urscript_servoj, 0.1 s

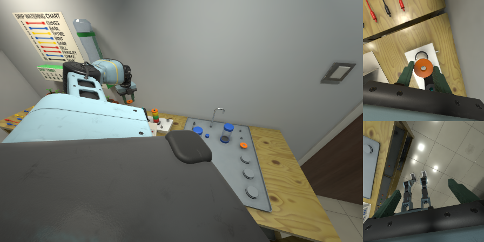R joints 106 39 -56 131 -71 115 -85, 325 -168 348, 0 0 -100, 0 -100 0, 110. L joints 82 109 -89 51 -75 70 -129, 86 887 189, -6 16 -98, 94 34 0, 42. Torso joints 459. Base. Head 66 39. Camera 115 78 607, 32 71 -63, 91 -41 0
servoj([1.8480, 0.6828, -0.9777, 2.2794, -1.2396, 2.0147, -1.4863]) # right
rq_move(0) # right
servoj([1.4346, 1.8986, -1.5525, 0.8866, -1.3072, 1.2253, -2.2459]) # left
rq_move(157) # left
set_torso([0.459])
set_base([0.000, 0.000, 0.0000])
set_head([1.1511, 0.6860])

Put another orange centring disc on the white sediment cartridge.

servoj([1.8470, 0.6837, -0.9778, 2.2801, -1.2399, 2.0143, -1.4865]) # right
servoj([1.4929, 1.9090, -1.6273, 0.9360, -1.3244, 1.1811, -2.2104]) # left
rq_move(170) # left
set_base([0.000, 0.000, -0.0001])
